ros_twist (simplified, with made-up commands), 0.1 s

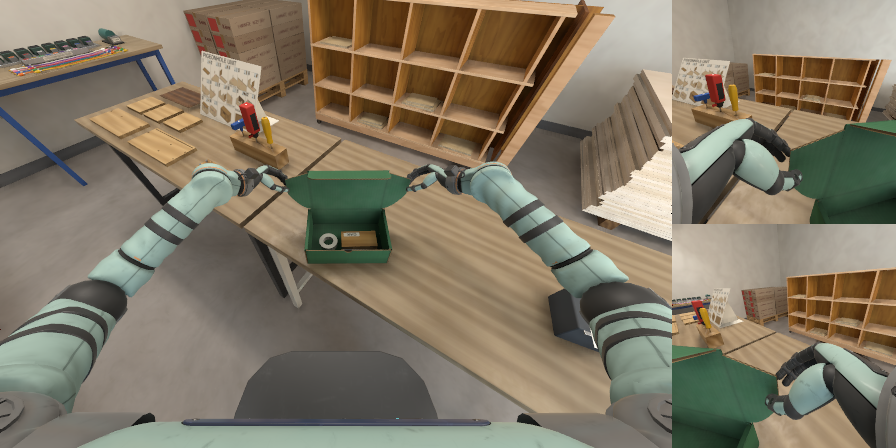R 582 -210 176, 10 74 -67, 99 -13 0, 22, tips 13 23 104, 18 57 105, 4 58 105. L 578 144 177, 12 -73 -67, -99 -14 -2, 21, tips 13 -24 104, 18 -55 105, 4 -58 105. Base. Head 0 49. Camera 94 0 609, 62 0 -78, 0 -100 0

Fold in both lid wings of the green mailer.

right_twist: {linear: {x: 0.003, y: 0.030, z: 0.005}, angular: {x: 0.00, y: 0.00, z: 0.00}}
right_gripper: {position: 0.020}
right_thumb: {thumb_x: -0.007, thumb_y: -0.010, thumb_z: 0.008}
right_index: {index_x: 0.000, index_y: 0.000, index_z: 0.000}
right_middle: {middle_x: 0.000, middle_y: 0.000, middle_z: 0.000}
left_twist: {linear: {x: 0.002, y: -0.033, z: -0.002}, angular: {x: 0.00, y: 0.04, z: 0.00}}
left_gripper: {position: 0.024}
left_thumb: {thumb_x: 0.000, thumb_y: 0.000, thumb_z: 0.000}
left_index: {index_x: 0.000, index_y: 0.000, index_z: 0.000}
left_middle: {middle_x: 0.000, middle_y: 0.000, middle_z: 0.000}
cmd_vel: {linear: {x: 0.000, y: 0.000}, angular: {z: 0.00}}
head: {pan: 0.00, tilt: 0.00}
